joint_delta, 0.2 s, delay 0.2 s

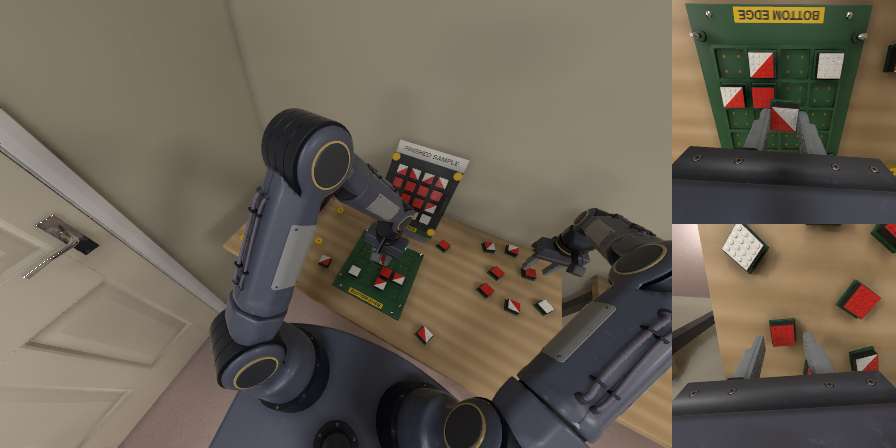R joints 18 55 -10 57 -12 61 -18, 583 -436 868, 0 -1 -100, 0 100 -1, 46. L joints -34 46 -12 104 -14 40 24, 422 28 896, 0 -1 -100, 22 98 -1, 31. Torso joints 541. Base. Camera 43 26 1546, 56 22 -80, 37 -93 0

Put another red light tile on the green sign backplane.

L556473472556491450479497 B500500500
